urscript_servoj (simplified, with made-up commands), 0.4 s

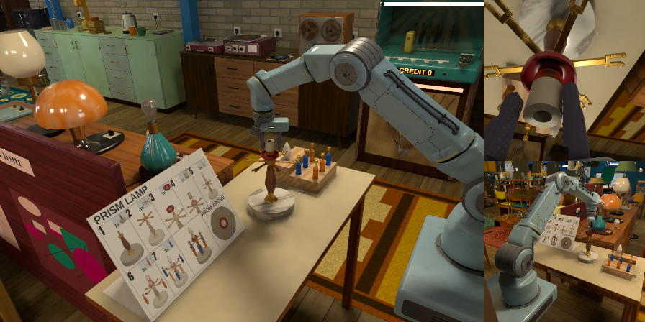R joints -5 47 -19 71 -6 76 25, 679 -56 247, -1 0 -100, 88 48 -1, 42. Torso joints 525. Camera 114 850 760, 52 -71 -47, -82 -56 -6
servoj([-0.0828, 0.8200, -0.3298, 1.2437, -0.1061, 1.3336, 0.4293])
rq_move(107)
set_torso([0.525])

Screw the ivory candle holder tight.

servoj([-0.0832, 0.8189, -0.3298, 1.2447, -0.1077, 1.3300, 0.4273])
rq_move(157)
